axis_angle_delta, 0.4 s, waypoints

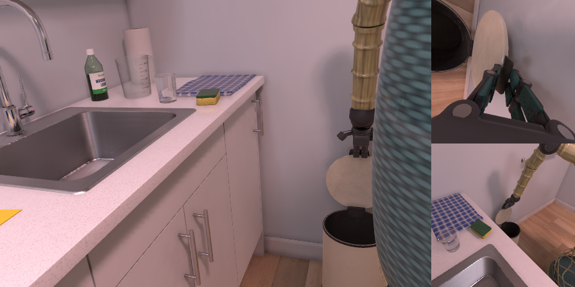R 791 -515 616, 39 -40 -83, 58 -59 56, 21. Camera -193 500 1209, 86 -36 -36, -41 -91 -9

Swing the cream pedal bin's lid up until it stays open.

position: 1.4 -1.5 0.1; rotation: 0.69 0.72 0.01 2.0
